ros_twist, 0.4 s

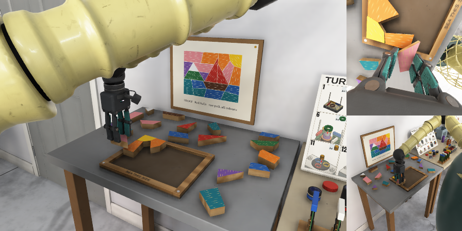R 588 -62 79, 0 0 -100, -100 6 0, 39. Base. Camera 0 -597 455, 81 45 -38, 48 -87 -1

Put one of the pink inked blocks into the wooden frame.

twist: {linear: {x: 0.036, y: -0.081, z: 0.000}, angular: {x: 0.01, y: -0.01, z: -1.75}}
gripper: {position: 0.034}
cmd_vel: {linear: {x: 0.000, y: 0.000}, angular: {z: 0.000}}
